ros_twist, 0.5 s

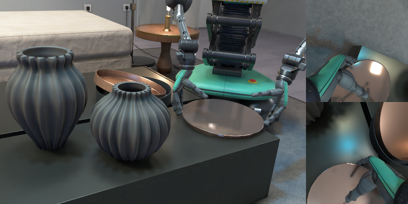R 656 -105 321, 22 63 -74, -3 -75 -66, 96, tips 15 -15 122, 22 102 125, 3 121 123, -12 107 122, -28 104 102. L 629 152 331, 42 -79 -44, -15 -54 83, 96, tips 15 12 123, 21 -106 124, 4 -105 125, -13 -106 122, -28 -104 102. Camera 1879 27 810, -90 -21 -37, -25 97 5

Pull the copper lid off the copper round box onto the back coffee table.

right_twist: {linear: {x: 0.001, y: -0.011, z: -0.003}, angular: {x: 0.00, y: 0.00, z: 0.00}}
right_gripper: {position: 0.096}
right_thumb: {thumb_x: 0.000, thumb_y: 0.000, thumb_z: 0.000}
right_index: {index_x: -0.002, index_y: -0.002, index_z: 0.001}
right_middle: {middle_x: 0.001, middle_y: 0.008, middle_z: -0.004}
right_ring: {ring_x: 0.000, ring_y: 0.000, ring_z: 0.000}
right_little: {little_x: 0.000, little_y: 0.000, little_z: 0.000}
left_twist: {linear: {x: -0.001, y: 0.011, z: -0.005}, angular: {x: 0.00, y: 0.00, z: 0.00}}
left_gripper: {position: 0.088}
left_thumb: {thumb_x: 0.000, thumb_y: 0.000, thumb_z: 0.000}
left_index: {index_x: 0.000, index_y: 0.000, index_z: 0.000}
left_middle: {middle_x: 0.000, middle_y: -0.004, middle_z: -0.001}
left_ring: {ring_x: 0.001, ring_y: -0.001, ring_z: -0.002}
left_little: {little_x: 0.000, little_y: 0.000, little_z: 0.000}
